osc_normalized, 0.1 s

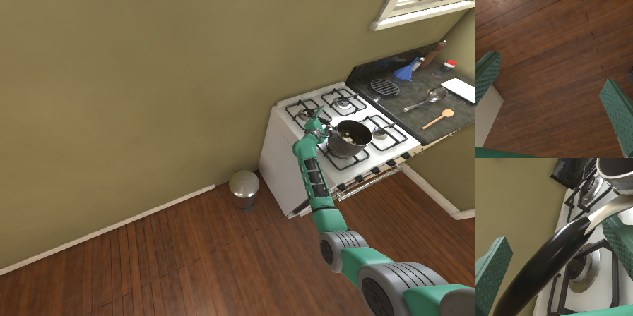R 460 -736 1030, 26 -96 -4, -70 -16 -70, 92. L 275 424 983, 2 0 -100, 63 -78 1, 104. Base. Head -37 58. Camera 255 -41 1602, 42 -32 -85, -60 -80 0

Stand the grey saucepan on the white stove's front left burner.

[0.000, 0.000, 0.000, 0.000, 0.000, 0.000, -1.00, 0.000, 0.000, 0.000, 0.000, 0.000, 0.000, -1.00, 0.000, 0.000, 0.000, 0.000, 0.000]
